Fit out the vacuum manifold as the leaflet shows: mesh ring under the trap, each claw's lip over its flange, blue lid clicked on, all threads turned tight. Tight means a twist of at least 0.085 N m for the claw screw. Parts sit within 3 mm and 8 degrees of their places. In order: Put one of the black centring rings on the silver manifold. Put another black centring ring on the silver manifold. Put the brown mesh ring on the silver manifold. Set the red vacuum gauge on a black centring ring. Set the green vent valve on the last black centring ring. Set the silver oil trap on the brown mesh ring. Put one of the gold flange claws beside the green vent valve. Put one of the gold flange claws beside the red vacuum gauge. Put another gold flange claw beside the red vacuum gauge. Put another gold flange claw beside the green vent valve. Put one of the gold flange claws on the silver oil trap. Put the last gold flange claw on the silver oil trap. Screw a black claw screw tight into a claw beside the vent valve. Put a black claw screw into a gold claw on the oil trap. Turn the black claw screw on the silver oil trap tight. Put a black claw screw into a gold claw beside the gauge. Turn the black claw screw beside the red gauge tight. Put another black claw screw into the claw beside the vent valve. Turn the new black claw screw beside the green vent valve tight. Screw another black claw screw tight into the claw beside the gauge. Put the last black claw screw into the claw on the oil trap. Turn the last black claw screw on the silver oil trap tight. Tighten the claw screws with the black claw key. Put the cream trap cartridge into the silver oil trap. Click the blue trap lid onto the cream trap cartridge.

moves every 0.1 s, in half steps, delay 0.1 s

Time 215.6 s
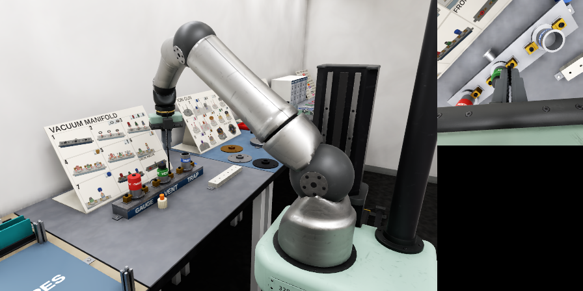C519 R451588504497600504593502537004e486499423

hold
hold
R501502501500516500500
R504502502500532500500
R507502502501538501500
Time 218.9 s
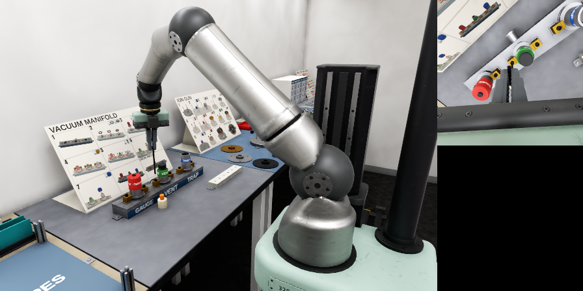C519 R441584489495600504591503541004e485493413

R499514499
R500510500
R501510501
hold
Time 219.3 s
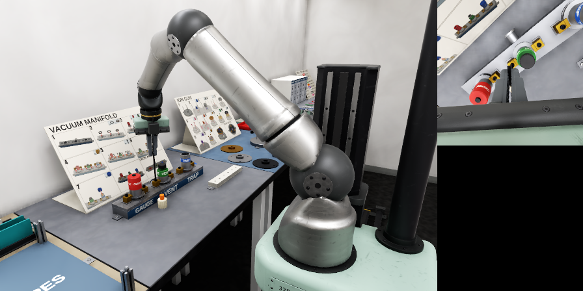C519 R441588489495600504591503540004e485494414

R500502500
hold
hold
R501502501500516500500
R504502502500534500500
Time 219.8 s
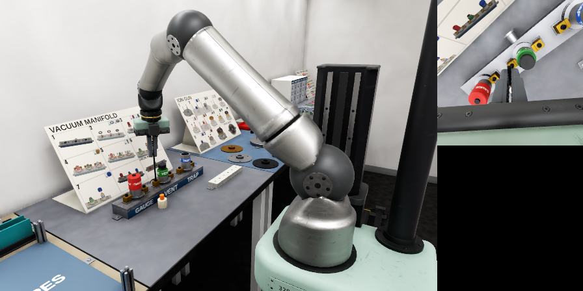C519 R441588489495600504592503539004e484494413

R504502502500538500500
R504502502500538500500
R507502502500538500500
R507502502500538500500
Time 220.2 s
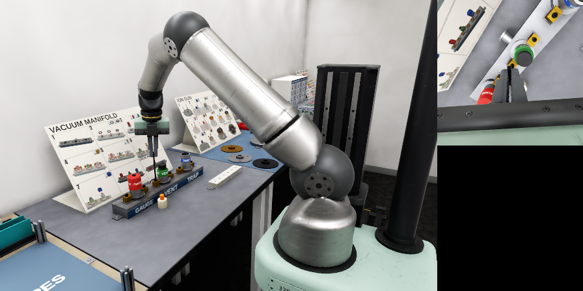C519 R442588489496600505599503511004e482495411

R504502499501530499500
R503502500501520499500
R500500500500496500500
hold
